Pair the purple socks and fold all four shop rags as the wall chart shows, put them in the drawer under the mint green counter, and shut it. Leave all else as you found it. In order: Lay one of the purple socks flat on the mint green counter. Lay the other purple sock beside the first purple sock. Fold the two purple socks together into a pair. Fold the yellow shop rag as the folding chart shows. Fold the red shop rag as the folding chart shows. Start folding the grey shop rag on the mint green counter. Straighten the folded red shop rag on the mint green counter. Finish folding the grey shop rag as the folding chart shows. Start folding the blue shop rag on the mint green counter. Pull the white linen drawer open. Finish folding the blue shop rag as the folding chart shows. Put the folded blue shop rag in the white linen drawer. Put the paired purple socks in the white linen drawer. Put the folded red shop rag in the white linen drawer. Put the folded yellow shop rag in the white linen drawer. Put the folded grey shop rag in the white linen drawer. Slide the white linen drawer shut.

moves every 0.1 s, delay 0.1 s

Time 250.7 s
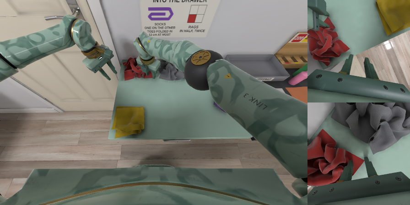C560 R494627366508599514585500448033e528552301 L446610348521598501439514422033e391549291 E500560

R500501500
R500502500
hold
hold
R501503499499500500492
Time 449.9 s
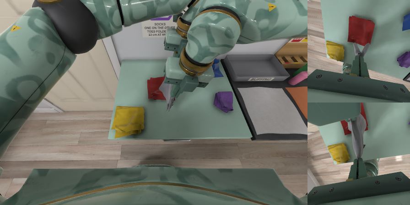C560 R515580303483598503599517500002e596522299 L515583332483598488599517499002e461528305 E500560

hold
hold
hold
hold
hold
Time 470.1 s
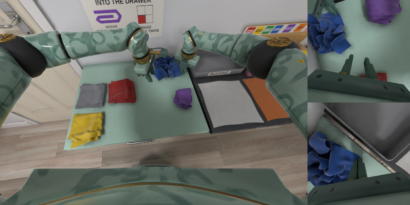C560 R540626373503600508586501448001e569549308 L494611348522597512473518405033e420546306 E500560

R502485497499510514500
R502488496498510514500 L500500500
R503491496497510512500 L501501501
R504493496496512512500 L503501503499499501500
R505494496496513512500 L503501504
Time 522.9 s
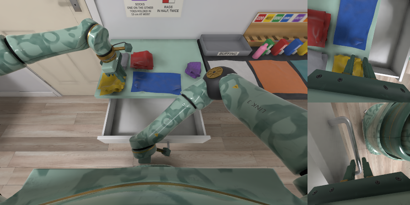C560 R490652270499600504502504400022e544564302 L461610345521598504497504400025e396545295 E500560

hold
R500499500
R500493500498500499500 L500499500500499500500
R501486500495500499500 L500499500500498501500
R501480500493500500500 L500500501499496501500
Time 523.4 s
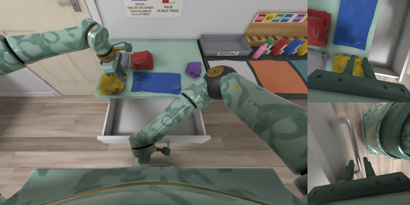C560 R490650270500600502501502400028e544564302 L461610345521598504498504400025e396545295 E500560

R501476500491500500503 L501500501499494501503
R501474501490500500500 L501499501498492501500
R502474501489500500500 L501499501498491501500
R503475503490500500500 L501499502498489501500
R503476505492500500500 L502500502498487501500
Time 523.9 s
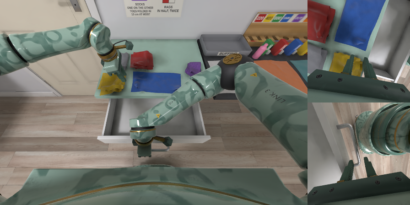C560 R490638271500599485502485401031e550557306 L461610346518598504511502401028e397545296 E500560

R503478508495499500500 L502500502497487501500
R504479511498498500500 L502500503497487501503
R504481514500497500503 L502499504497487502500
R505482517500496500500 L503499504497486502500
R505484520500494501500 L503499504497486503500
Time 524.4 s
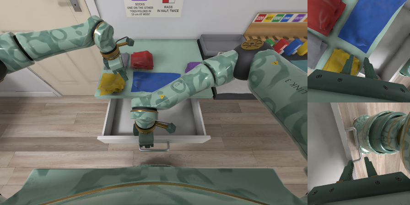C560 R492627276500598480505480402034e556550308 L462610347515599503534497406031e400545298 E500560

R505485521500493501500 L503500504497487502500
R506487520500493501500 L504500504498487502500
R506489520501492501500 L504500504498487502503
R507489522502490502500 L505499505498487502500
R507490523503488502500 L505499505498486502500
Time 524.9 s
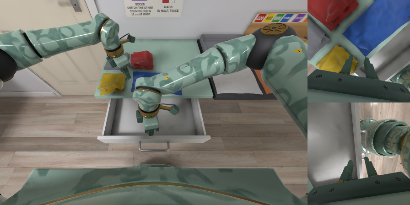C560 R495620287500598480519480404034e561542309 L464610350511599501556495417034e405545300 E500560

R507490524504486502500 L505500505498486501500
R507491525504485502503 L505500504499487501500
R508491525505484502500 L505500504499487502500
R508492524505483502500 L505500504499487502503
R507493523505483502500 L505500504499487501500
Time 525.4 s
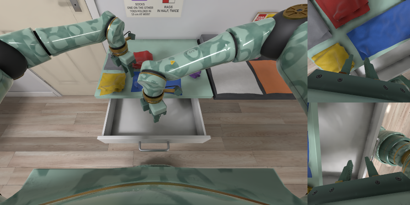C560 R499615300500599487544488411037e565534309 L467610353508600501575495434034e410545302 E500560

R506494522504484502500 L505500503499488501500
R505494520504485501500 L504500504498489501500
R505496518504485501500 L504500503499490502500
R504497518504485501500 L504500503499490502500
R504497517503484501500 L504499503499490501500
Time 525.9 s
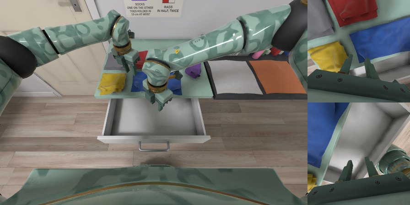C560 R501612311500600495568496427037e567529309 L469611355505600500587496451037e415546304 E500560

R504498517503483500500 L504499503499490501500
R504498517503483500500 L504500503499490501500
R503498516503483500500 L504500503499490502500
R503498517503482500500 L504500503499490502500
R503498515503483500500 L504500502499491501500
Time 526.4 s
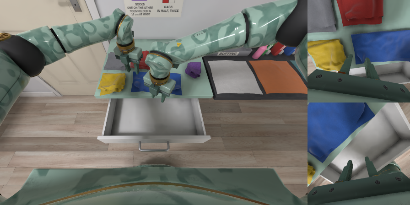C560 R503611320500600500587500451037e567527309 L471611357503600499595497468037e419546305 E500560

R503498515503483500500 L504500502499491501500
R503499513502484499500 L503500502499492501500
R503499512502486499500 L503499502499493501500
R502498510502488499500 L503499501499494501500
R501498508502490500500 L502499501499495501500
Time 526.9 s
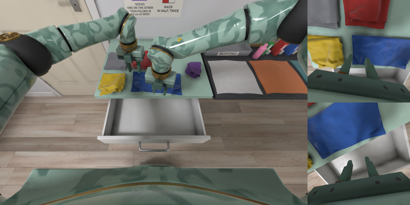C560 R505611327500600504598501478037e567525308 L473611358501600497598498482037e424546306 E500560

R501499506501493500500 L501500500500496501500
R501500503501495500500 L501500500
L500500500500499500500
R500499500
hold
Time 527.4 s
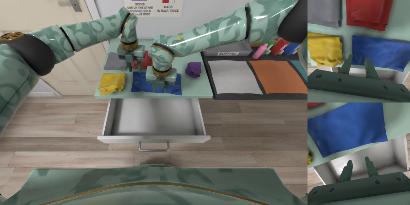C560 R505611329500600505599501488037e567525308 L473611358500600497599499487037e425546307 E500560

hold
hold
hold
R500500499
R500500498
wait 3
R500499500 L500498499
Re501502501 Le498503501
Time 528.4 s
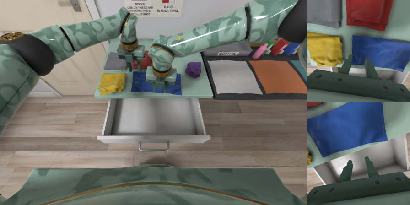C560 R505611329500600505599501488037e567525308 L473611358500600497599499487037e425546307 E500560

R500498499e502504502 Le497505503
Re503505503 L500499500e495506505
Re503505504 Le494506506
Re503506504 Le492508507
R500498500e504506505 L500498499e492508507
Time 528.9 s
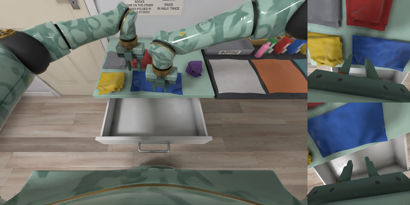C560 R505606327500600505599501488037e568522307 L473606356500600497599499487037e423544306 E500560

R500499500e504508505 Le492509508
Re504508505 L500499499e493510508
Re503509505 Le493510507
Re503508505 L500499499e494509507
Re502508504 L500499499500500501500e495509507
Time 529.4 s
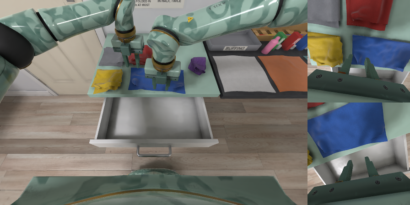C560 R505595322500600506599501488037e571515304 L473596351500600497599499488037e419538304 E500560

R500500500e502507504 L500500499e496508506
R500501500e501506503 Le497506504
Re500504502 L500500499
hold
R500500499
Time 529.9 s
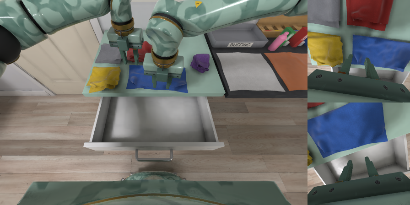C560 R505587317500600506599501488037e572510302 L473588346500600497599500488037e417534303 E500560

hold
hold
hold
R500500500 L501500500
R499501501 L505501503499499500500
R499502502 L512503507498498500500
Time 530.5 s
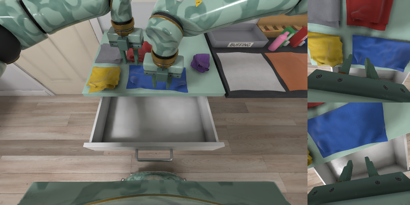C560 R505587318500600506599501488037e572510302 L474588347500600497599500488037e417534303 E500560

R498505505500499500500 L521505512498496500500
R497507507500498500500 L527507515497495500500
R496508508500497500500 L529508515497495500500
R496509509500497500500 L529508513498497500500
R496509510500497499500 L527509509499498500500
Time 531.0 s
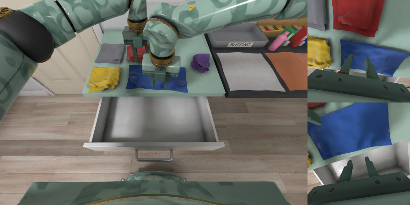C560 R503591321500600505600501491037e570512303 L485591353500600491600500495037e433535305 E500560

R496509510 L526511505
R496508509500498500500 L524512504500500499500
R497507508500498500500 L523512504500500499500
R497505506500498500500 L518509503500500500500
R498503504 L513507501
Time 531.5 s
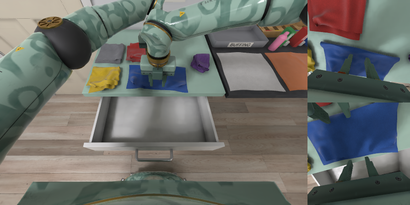C560 R501595326500600504600500495037e566516304 L498597356501599489600499496037e453538304 E500560

R499501501 L506503500
hold
hold
hold
hold
R500504500 L500503500
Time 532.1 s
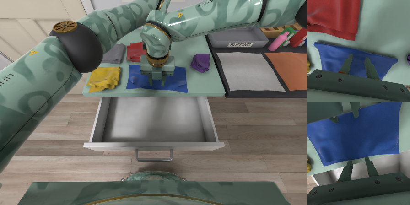C560 R501596327500600505600500495037e565517304 L500598357500599489600499496037e459539302 E500560

R500508500 L499508500
R500513501 L498513500500499500500
R500516501 L497515501
R500515501 L498514500500499500500
R500511500 L499511500500499500500
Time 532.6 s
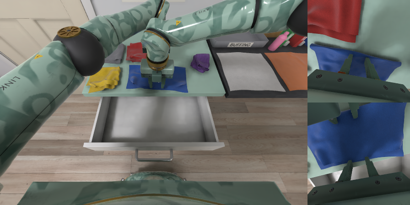C560 R501601327500600504600500495037e565520305 L499603357500599489600499497037e460541302 E500560

R500505500 L499506500
hold
hold
R501503500500500500490 L500504500499500500493
R501503500500500500490
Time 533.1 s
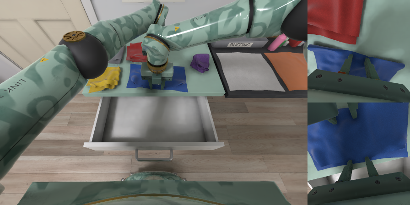C560 R501603328500600505600500495037e564522306 L499606357500599490600500498036e461543302 E500560

hold
R500503499499500500504
hold
hold
R500503500500500500490 L500503499500500499494
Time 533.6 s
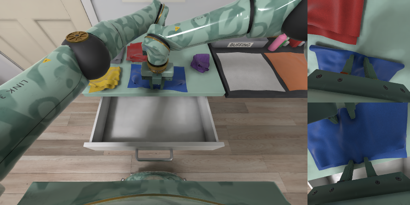C560 R501603328500600505600500495031e565522306 L499605357500599489600500498029e463543302 E500560

R500503500500500500490
R500503499499500499504
R501503499
R501503500500500500490 L500503500499500500493
R501503500500500500490
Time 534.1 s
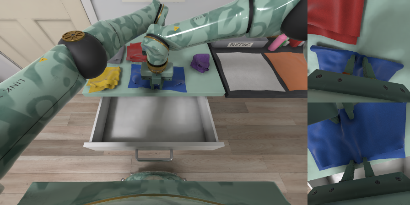C560 R501603328500600505600500495025e564521306 L499605357500599490600500498024e461543302 E500560

hold
R500503499499500500504
R500503499499500500496 L501503499500500499493
hold
hold
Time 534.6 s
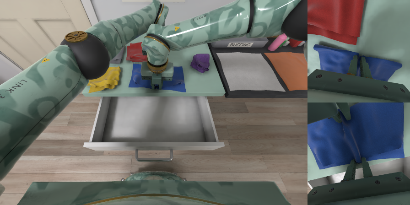C560 R501603328500600505600500495017e564522306 L499605357500599489600500498010e461542302 E500560

hold
R501503499500500500495 L500503500500501500497
hold
hold
hold
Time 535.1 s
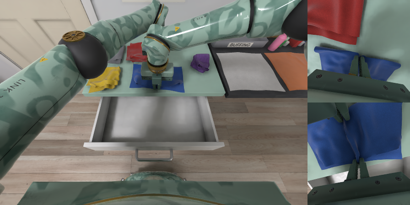C560 R501603328500600506600500495008e565521306 L499605357500599490600500497006e461543302 E500560

L500503499499500500495
hold
hold
L500503499500500500500
hold
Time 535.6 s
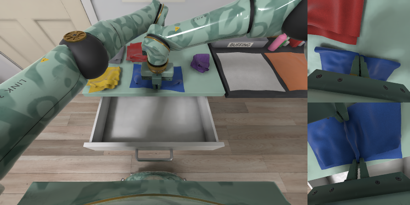C560 R501603328500600505600500495008e565521306 L499605357500599489600499497002e461543302 E500560

hold
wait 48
R500501499499499500500 L500501499
R500497499 L500498499
R501492500500498500500 L500492499500499500500
R500486500500498500500 L500486499
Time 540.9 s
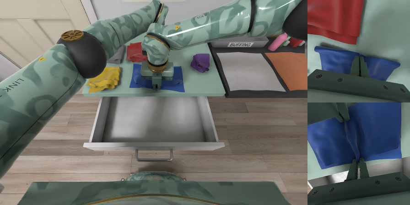C560 R501602327500600505600500496008e565521305 L499605357500599489600499498002e460542302 E500560

R500483499 L500483499500499500500
R500482499500499499500 L500483499
R500481499 L500482499
R499480499 L500480499
R500479499 L499478498
